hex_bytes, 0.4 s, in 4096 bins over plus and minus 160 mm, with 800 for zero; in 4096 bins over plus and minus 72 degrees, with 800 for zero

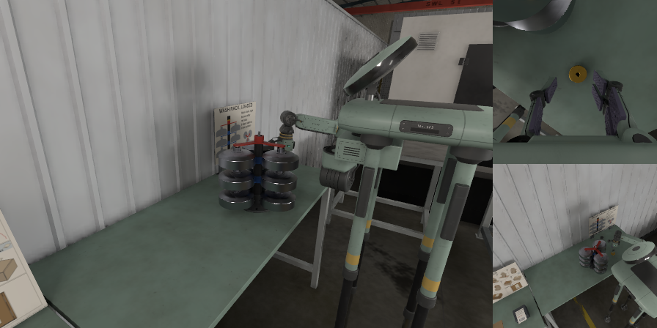R 189 469 1290, -7 100 -3, -27 1 96, 62. Base. Camera 568, 1 33 94, 100 -2 0

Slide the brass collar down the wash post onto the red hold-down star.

7868529F97FC7EF8317BE800800800
